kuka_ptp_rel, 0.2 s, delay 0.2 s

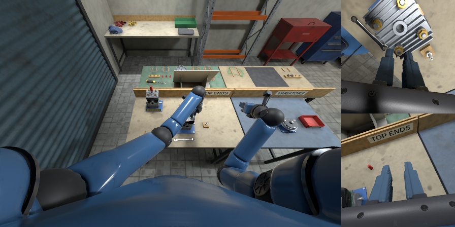R joints 36 9 129 21 -90 163, 521 -437 377, 78 -12 -62, -16 -99 0, 24. L joints -38 44 58 1 -102 -100, 547 -158 229, 0 -1 -100, 66 -75 1, 19. Torso joints 843. Base. Head 0 56. Camera 102 -1 907, 56 0 -83, 0 -100 0

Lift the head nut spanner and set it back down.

R: PTP_REL {A1 0.09, A2 0.02, A3 -0.09, A4 0.08, A5 0.03, A6 -0.06}
L: PTP_REL {A1 1.57, A2 -5.13, A3 9.02, A4 4.83, A5 -1.62, A6 21.67}
L: GRIP(36.4)
